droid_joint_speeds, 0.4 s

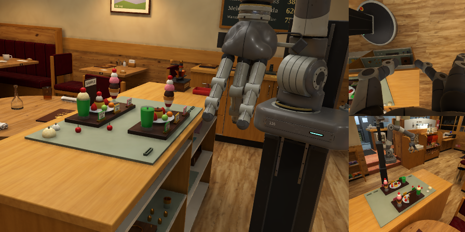R joints 21 2 20 115 -21 73 -32, 481 -14 291, 0 0 -100, 98 18 0, 40, tips 0 -33 176, 30 122 159, 0 31 178, -30 125 157. Torso joints 784. Base. Camera 1047 211 444, -79 -54 -29, -58 81 7

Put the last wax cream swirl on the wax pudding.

[0.00, -0.02, 0.00, 0.01, 0.00, 0.00, 0.00, 0.74, 0.000, 0.000, 0.000, 0.000, 0.000, 0.000, 0.000, 0.000, 0.000, 0.000, 0.000, 0.000, 0.000, 0.157, -0.004, -0.128]
